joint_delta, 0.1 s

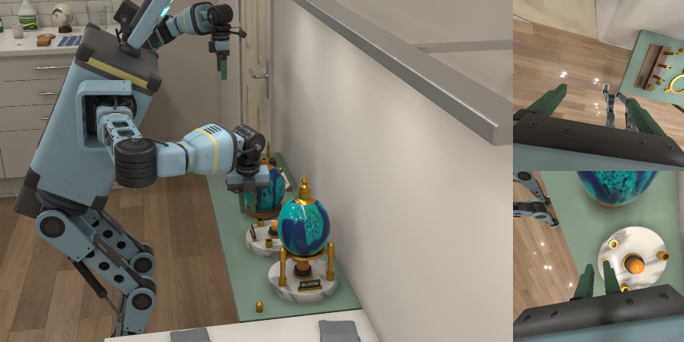R joints 114 85 -90 115 95 -83 -57, 409 -424 899, 1 13 -99, 100 -6 0, 18. L joints 141 63 -90 112 -72 105 -128, 435 319 1079, 0 0 -100, 0 -100 0, 110. Torso joints 395. Base. Camera 176 -1940 1694, 15 90 -41, 99 -17 -1

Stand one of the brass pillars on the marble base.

R504473522583493484700503 B500500500
